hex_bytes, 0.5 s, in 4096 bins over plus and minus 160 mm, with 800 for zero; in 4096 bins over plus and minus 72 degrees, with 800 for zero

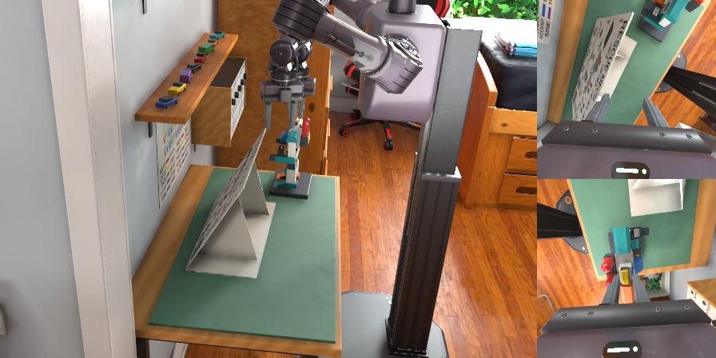R 117 682 1849, 0 100 0, -99 0 16, 22. L 59 615 1584, 0 100 0, 97 0 24, 60. Base. Camera 954, 2 45 89, 100 -4 0

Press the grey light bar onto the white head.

6809F8508800800800739800800800800800800755800800800
